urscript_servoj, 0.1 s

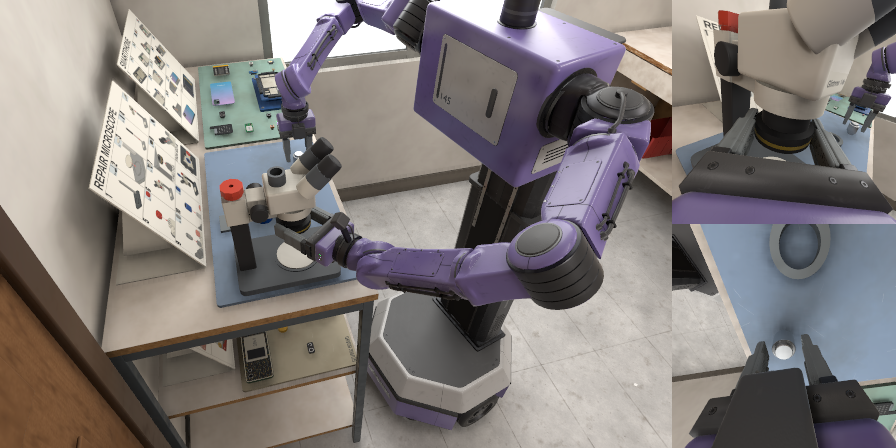R joints 130 97 26 129 -83 -89 -13, 343 -365 888, 0 0 -100, 97 -24 0, 48. L joints 83 33 54 102 103 -45 -3, 496 -53 970, 42 -91 0, -91 -42 0, 71. Torso joints 813. Base. Camera 739 575 1607, -34 -63 -70, -88 48 0
servoj([2.2697, 1.6920, 0.4625, 2.2485, -1.4428, -1.5525, -0.2252]) # right
rq_move(124) # right
servoj([1.4455, 0.5778, 0.9422, 1.7801, 1.7948, -0.7813, -0.0515]) # left
rq_move(63) # left
set_torso([0.813])
set_base([0.000, 0.000, 0.0000])

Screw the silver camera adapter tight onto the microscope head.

servoj([2.2626, 1.6767, 0.4387, 2.2377, -1.4704, -1.5088, -0.2369]) # right
servoj([1.4447, 0.5774, 0.9427, 1.7795, 1.7963, -0.7812, -0.0533]) # left
rq_move(88) # left
